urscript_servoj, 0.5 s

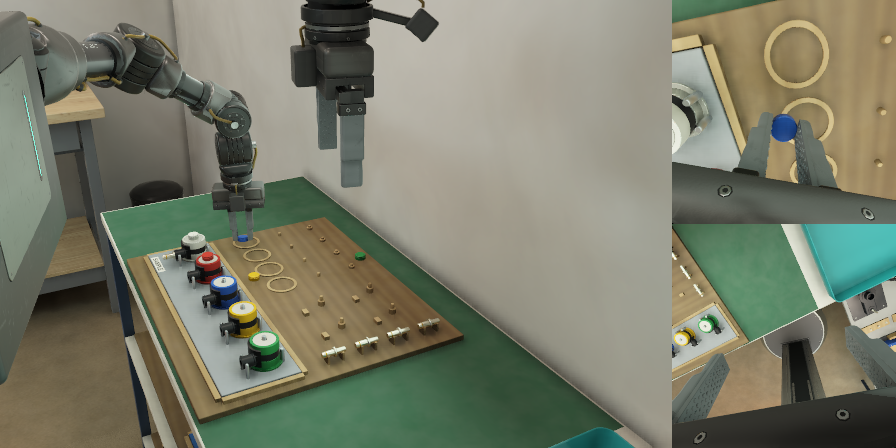R joints 151 -4 -135 103 -28 50 -160, 455 -30 1308, 0 0 -100, 0 -100 0, 110. L joints 72 73 -111 64 -51 10 -13, 384 699 883, 2 1 -100, 99 -16 2, 22. Torso joints 872. Base. Camera 317 -689 1539, 18 89 -42, 98 -21 -1
servoj([2.6318, -0.0624, -2.3521, 1.7973, -0.4969, 0.8687, -2.7939]) # right
rq_move(0) # right
servoj([1.2503, 1.2656, -1.9454, 1.1199, -0.8846, 0.1767, -0.2184]) # left
rq_move(203) # left
set_torso([0.872])
set_base([0.000, 0.000, 0.0000])

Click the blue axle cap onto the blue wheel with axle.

servoj([1.2988, 1.3836, -1.9314, 1.5297, -0.8889, -0.0733, -0.3684]) # left
rq_move(254) # left
set_base([0.000, 0.000, 0.0004])
